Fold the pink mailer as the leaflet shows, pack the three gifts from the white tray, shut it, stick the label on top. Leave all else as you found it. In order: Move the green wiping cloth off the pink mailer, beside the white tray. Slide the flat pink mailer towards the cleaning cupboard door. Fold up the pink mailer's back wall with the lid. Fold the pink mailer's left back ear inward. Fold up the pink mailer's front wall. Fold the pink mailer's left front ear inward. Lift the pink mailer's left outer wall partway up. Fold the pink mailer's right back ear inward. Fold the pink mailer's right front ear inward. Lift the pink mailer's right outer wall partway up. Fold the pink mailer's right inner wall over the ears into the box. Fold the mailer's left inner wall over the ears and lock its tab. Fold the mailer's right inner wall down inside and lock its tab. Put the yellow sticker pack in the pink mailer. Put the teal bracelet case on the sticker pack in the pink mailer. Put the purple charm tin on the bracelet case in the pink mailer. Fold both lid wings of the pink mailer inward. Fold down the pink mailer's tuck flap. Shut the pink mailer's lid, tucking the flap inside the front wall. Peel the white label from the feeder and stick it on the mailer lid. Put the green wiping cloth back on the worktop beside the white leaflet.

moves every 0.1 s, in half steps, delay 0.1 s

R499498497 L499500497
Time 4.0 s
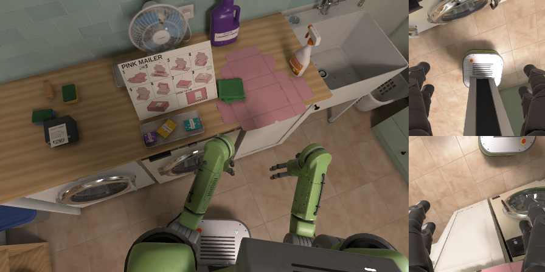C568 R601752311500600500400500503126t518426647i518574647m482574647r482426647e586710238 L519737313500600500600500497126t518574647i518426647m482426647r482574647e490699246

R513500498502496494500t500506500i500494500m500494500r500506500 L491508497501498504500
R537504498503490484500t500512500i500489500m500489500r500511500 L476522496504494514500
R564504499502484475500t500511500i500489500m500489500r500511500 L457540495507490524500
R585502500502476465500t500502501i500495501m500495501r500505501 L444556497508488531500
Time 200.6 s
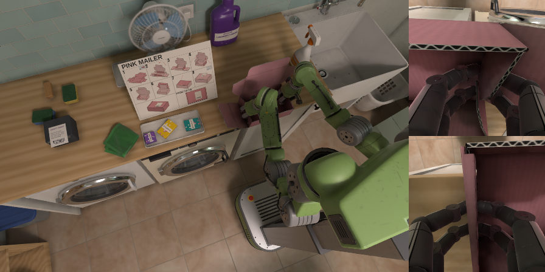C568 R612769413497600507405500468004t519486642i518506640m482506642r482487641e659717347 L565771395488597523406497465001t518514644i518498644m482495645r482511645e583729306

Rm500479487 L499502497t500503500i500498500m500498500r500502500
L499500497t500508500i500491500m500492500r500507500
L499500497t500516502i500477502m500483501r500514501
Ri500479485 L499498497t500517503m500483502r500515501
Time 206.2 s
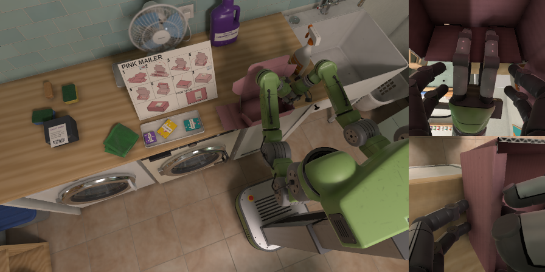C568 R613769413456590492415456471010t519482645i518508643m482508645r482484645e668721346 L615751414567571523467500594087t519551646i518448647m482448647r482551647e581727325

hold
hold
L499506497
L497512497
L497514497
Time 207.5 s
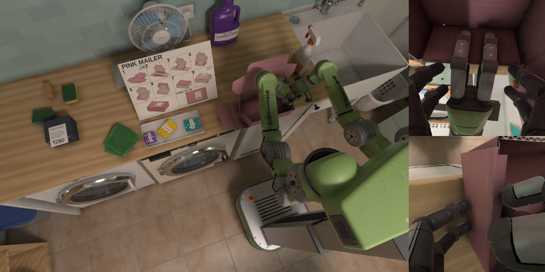C568 R614770413456590492415456471010t519483645i518508643m482508645r482484644e668721347 L615752414568570524465502594089t518552647i518446646m482448647r482551647e581728326

Lt501501500
hold
Lt501501500
Li500504502
L496540492
L496542492
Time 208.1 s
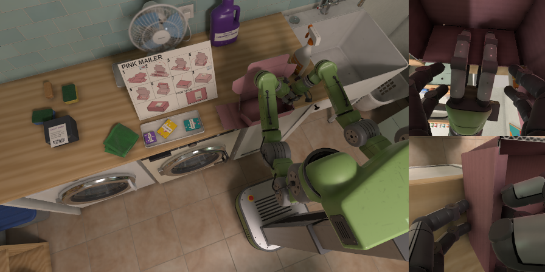C568 R614770413456590492415456472010t519483645i518508643m482508645r482484644e668721347 L615752414568569523465503594090t518552647i518446646m482448647r482551647e581728326

L498546493t501501500i500505503
L499548491
R498500499m500496499 L499548491i500506503
R499502502 L499502502500500500500r500501500
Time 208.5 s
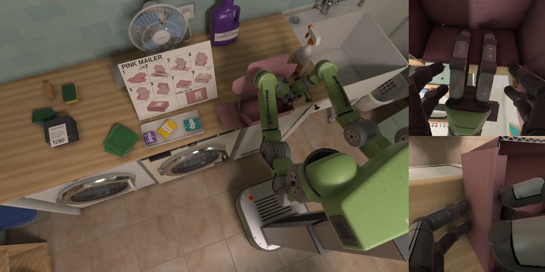C568 R614770413456590493415456471010t519483645i518508643m482508645r482484645e668721347 L615752414568569523465503594090t519552647i518446646m482448647r482551647e581728326

hold
Li500505501
Rm500496498 L499502496i500501499
R499498497r500502500 Lt499500500i500501499
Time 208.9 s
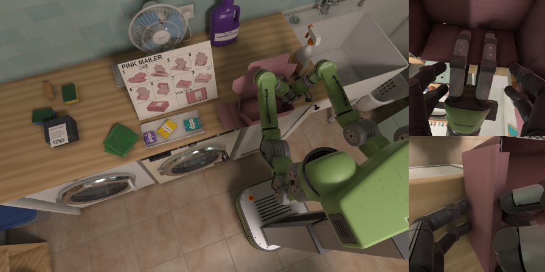C568 R614770413457590492415456472010t519483645i518509643m482508646r482484644e668721347 L614752415569569522465505593088t519553647i518449648m482448647r482552647e580727327

Li500500499
hold
Lt500499500i500499499
Rt500501500i500498499m500498499r500501500 L499500497
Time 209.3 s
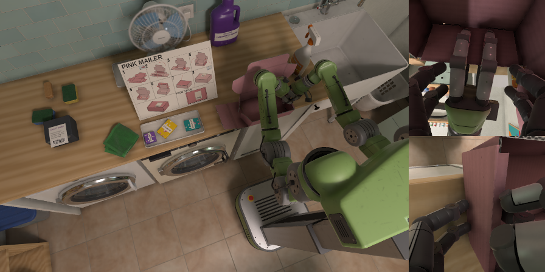C568 R614770413456590492415456472010t519483645i518508643m482508646r482484644e668721346 L615752415568569523465504594088t518553647i518449647m482448647r482552647e581728326

R497498497t500499500i500501500m500501500r500499500 L499496497
R495498496 L499490497
R495496496t500498500i500502500m500502500r500498500 L499486497i500499500
R497496497t500498500i500502500m500502500r500498500 L501490496
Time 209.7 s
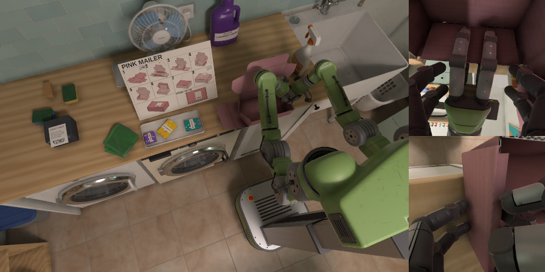C568 R613769413456590492415456472012t519481646i518510643m482510646r482483645e668721346 L614751415568569523465503594088t519552647i518448646m482448647r482552647e581727326

R497496497t500497500i500502500m500502500r500497500
R497496497i500502500m500502500 L501498498
R497496497t500498500i500501499m500501499r500498500
hold
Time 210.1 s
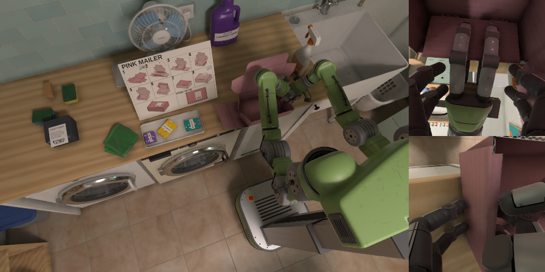C568 R612769413456590492415456472020t519478646i518514644m482513647r482479645e668721346 L615750415568569523465503594088t519552647i518448646m482448647r482552647e581727326

Ri500499499
Rm500499499r500501500
Rt500501499i500498499m500498499
Rt500502499r500502499
hold
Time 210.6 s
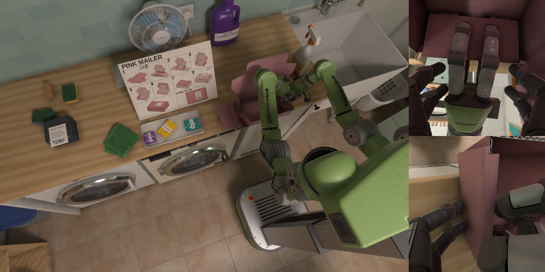C568 R612769413456590492415456472022t519476646i518515643m482514646r482478645e668721346 L614750415568569523465503594088t519552647i518448646m482448647r482552647e581727326

Rt500499501i500504503m500499500r500499501
R502496494t500502500i500500501m500495498r500503500
Rt500506498i500494499m500490496r500509498
Rt500507498
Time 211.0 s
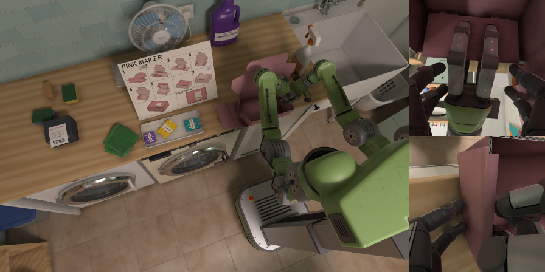C568 R612768413456590492415456472024t519476646i518516645m482514646r482477645e668721346 L614750415568569523465503594088t519552647i518448646m482448647r482552647e581727326

Rt500504499i500496499m500493498r500506499
Rt500500501i500501501m500498500r500502500
Rt500498501i500504502m500501501r500499501 L499498497
Rt500498501i500505502m500501501r500498501 L484496492
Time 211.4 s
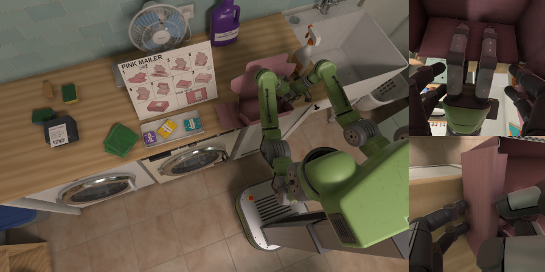C568 R612768412456590492415456472016t519480645i518512644m482511645r482481645e668721346 L614750415568569523465503594088t519552647i518448646m482448647r482552647e581727326

Rt500498500 L463492485
Ri500503501m500500499r500499501 L446488479
Rt500499500m500500499r500499500 L438488476t500498500i500502500m500501500r500499500
Ri500502500 L433492474495496502500t500492500i500508500m500507500r500494500
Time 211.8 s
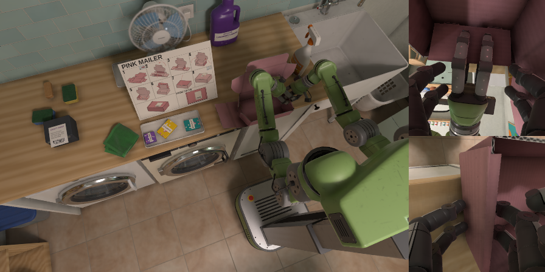C568 R612768413456590492415456472023t519477646i518517646m482514646r482478646e668721346 L607748412568569523465503594088t519552647i518448646m482448647r482552647e578727325

Rm500499500 L429496473488490504500t500488500i500513500m500512500r500489500
L443498476481482506500i500512500m500512500r500489500
Rt500499500 L462500482476476508500t500494500i500512500m500512500r500489500
L473500486475474510500t500497500i500505500m500505500r500490500
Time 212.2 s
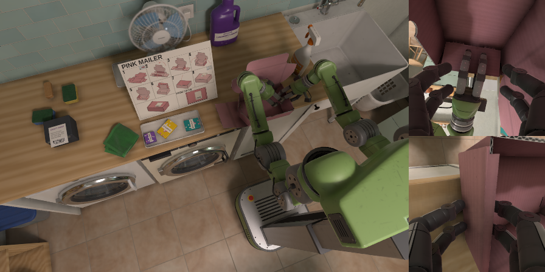C568 R612768412456590492415456472026t519477646i518518646m482516647r482477646e668721346 L593747407565573523458510590067t518541647i518459646m482458647r482543647e574724322

L475502487476474513500t500496500i500505500m500505500r500495500
Rt500501500 L475500487477474511500t500495500i500503500m500503500r500496500
Rt500502501i500504501m500508500r500501501 L475500487477472511500t500495500m500503500
Rm500509500 L475502487479470512500i500506500m500506499r500493499
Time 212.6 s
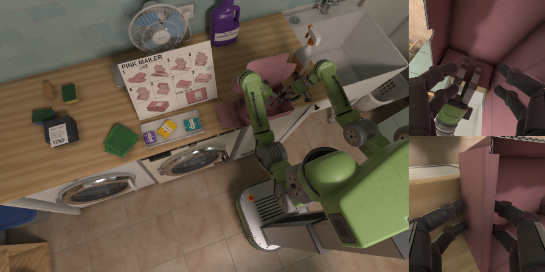C568 R612768412456590492415456472026t519476646i518518646m482516647r482477646e668720346 L586748404554581521440521577055t518536647i518466646m482465647r482535647e575721321

Rm500509499 L475500487481472512500t500499500i500501500m500501500r500499500
Rm500503500r500501500 L473502486481472510500t500499500
Rm500499500 L473502486481470510500r500502500
L472500488483468511500
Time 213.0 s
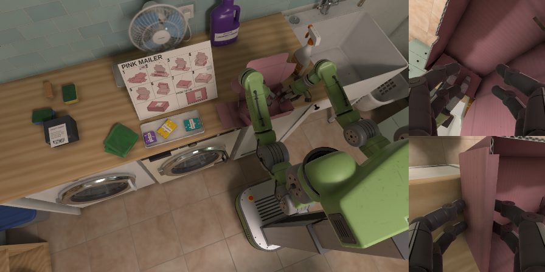C568 R612768413456590492415456472030t519477647i518523647m482525646r482477647e668720346 L580749402543588518423525558050t518534647i518468647m482468647r482532647e575719320

Rt499501499 L475500487483468513500
Ri500499499 L475502487485468514500
Rr500501499 L475502487487468512500
L475500487487468512500
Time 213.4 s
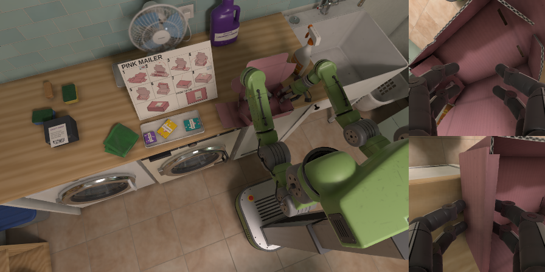C568 R612768413456590492415456472030t518477646i518523647m482523647r482477647e668720346 L574750399530594516409524534050t518533647i518467647m482467647r482533647e576716320

L473502486487468512500
L473500486489468513500
L473502486491468514500
L475502487491468514500
